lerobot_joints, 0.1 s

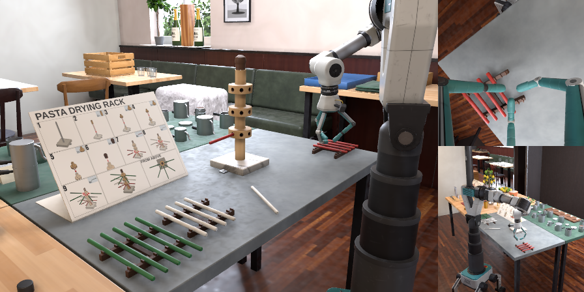R joints 84 106 -119 132 -119 68 -150, 170 -419 39, -6 -10 -99, 100 6 -7, 25, tips 0 -19 167, 16 10 167, -16 10 168. Torso joints 368. Base. Camera 172 1029 470, 27 -92 -29, -96 -28 -1
{"j1.pos": 84.0, "j2.pos": 106.0, "j3.pos": -119.3, "j4.pos": 132.4, "j5.pos": -118.5, "j6.pos": 68.3, "j7.pos": -150.3, "grip.pos": 14, "thumb_x.pos": 0.0, "thumb_y.pos": -18.7, "thumb_z.pos": 167.5, "index_x.pos": 16.1, "index_y.pos": 9.6, "index_z.pos": 167.4, "middle_x.pos": -16.3, "middle_y.pos": 9.6, "middle_z.pos": 167.5, "t1.pos": 367.7, "forward.pos": 0.0, "left.pos": 0.0, "turn_left.pos": 0.0}

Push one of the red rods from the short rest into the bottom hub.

{"j1.pos": 80.6, "j2.pos": 110.5, "j3.pos": -119.7, "j4.pos": 128.2, "j5.pos": -119.6, "j6.pos": 62.6, "j7.pos": -157.9, "grip.pos": 14, "thumb_x.pos": 0.0, "thumb_y.pos": -18.8, "thumb_z.pos": 167.0, "index_x.pos": 15.9, "index_y.pos": 10.4, "index_z.pos": 167.2, "middle_x.pos": -15.6, "middle_y.pos": 9.8, "middle_z.pos": 167.6, "t1.pos": 368.6, "forward.pos": 0.1, "left.pos": -0.1, "turn_left.pos": 0.0}
